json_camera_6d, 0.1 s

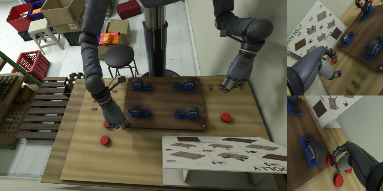R -98 121 681, 11 50 86, 52 71 -48, 12, tips 15 34 124, 23 61 126, 6 62 125, -10 40 67, -21 39 60. L 357 -53 633, 10 50 86, 48 -78 40, 46, tips 16 -16 124, 24 -77 126, 6 -78 126, -10 -40 66, -21 -39 60. Camera 1548, -11 -50 -86
{"right": {"position": [-0.098, 0.121, 0.681], "rotation": [0.846, -0.499, 0.185, 0.522, 0.708, -0.476], "gripper": 0.012, "thumb": [0.015, 0.034, 0.124], "index": [0.023, 0.061, 0.126], "middle": [0.006, 0.062, 0.125], "ring": [-0.010, 0.040, 0.067], "little": [-0.021, 0.039, 0.060]}, "left": {"position": [0.357, -0.053, 0.633], "rotation": [-0.873, -0.370, 0.319, 0.477, -0.783, 0.400], "gripper": 0.046, "thumb": [0.016, -0.016, 0.124], "index": [0.024, -0.077, 0.126], "middle": [0.006, -0.078, 0.126], "ring": [-0.010, -0.040, 0.066], "little": [-0.021, -0.039, 0.060]}}

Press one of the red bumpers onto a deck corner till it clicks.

{"right": {"position": [-0.098, 0.119, 0.678], "rotation": [0.846, -0.500, 0.185, 0.522, 0.708, -0.476], "gripper": 0.020, "thumb": [0.015, 0.029, 0.125], "index": [0.023, 0.065, 0.126], "middle": [0.006, 0.064, 0.125], "ring": [-0.010, 0.040, 0.067], "little": [-0.021, 0.039, 0.060]}, "left": {"position": [0.357, -0.052, 0.632], "rotation": [-0.873, -0.370, 0.319, 0.478, -0.783, 0.398], "gripper": 0.046, "thumb": [0.016, -0.016, 0.124], "index": [0.025, -0.078, 0.125], "middle": [0.006, -0.078, 0.126], "ring": [-0.010, -0.041, 0.066], "little": [-0.021, -0.039, 0.060]}}
